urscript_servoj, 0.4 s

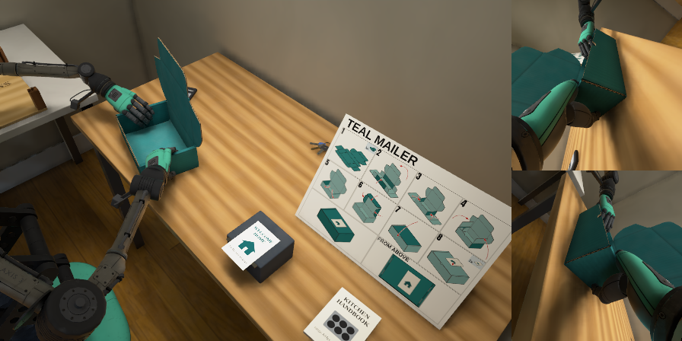R joints 45 51 -61 107 69 -23 -43, 522 -63 21, 52 21 -83, 17 92 34, 6, tips 11 37 122, 20 56 123, 4 60 124, -13 64 121, -28 72 109. L joints 43 60 -51 93 122 -38 -100, 544 187 20, 48 -28 -83, -4 94 -33, 3, tips 8 -44 122, 21 -60 123, 5 -66 124, -13 -71 122, -29 -83 109. Torso joints 231. Base. Camera 277 -841 848, 40 56 -73, 82 -57 0
servoj([0.7936, 0.8985, -1.0601, 1.8738, 1.2025, -0.3960, -0.7586]) # right
rq_move(240) # right
set_thumb([0.011, 0.037, 0.122]) # right
set_index([0.020, 0.056, 0.123]) # right
set_middle([0.004, 0.060, 0.124]) # right
set_ring([-0.013, 0.064, 0.121]) # right
set_little([-0.028, 0.072, 0.109]) # right
servoj([0.7501, 1.0397, -0.8931, 1.6207, 2.1307, -0.6707, -1.7397]) # left
rq_move(246) # left
set_thumb([0.008, -0.044, 0.122]) # left
set_index([0.021, -0.060, 0.123]) # left
set_middle([0.005, -0.066, 0.124]) # left
set_ring([-0.013, -0.071, 0.122]) # left
set_little([-0.029, -0.083, 0.109]) # left
set_torso([0.231])
set_base([0.000, 0.000, 0.0000])

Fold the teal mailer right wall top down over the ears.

servoj([0.7786, 0.8885, -1.0642, 1.8666, 1.1677, -0.3844, -0.7491]) # right
rq_move(254) # right
set_thumb([0.019, 0.069, 0.106]) # right
set_index([0.020, 0.043, 0.118]) # right
set_middle([0.004, 0.052, 0.121]) # right
set_ring([-0.012, 0.061, 0.120]) # right
set_little([-0.028, 0.070, 0.109]) # right
servoj([0.7305, 1.0326, -0.8738, 1.6117, 2.1636, -0.6694, -1.7728]) # left
rq_move(255) # left
set_thumb([0.020, -0.078, 0.102]) # left
set_index([0.020, -0.049, 0.119]) # left
set_middle([0.005, -0.062, 0.123]) # left
set_ring([-0.012, -0.065, 0.120]) # left
set_little([-0.031, -0.077, 0.109]) # left
set_torso([0.230])
set_base([0.000, 0.000, 0.0005])
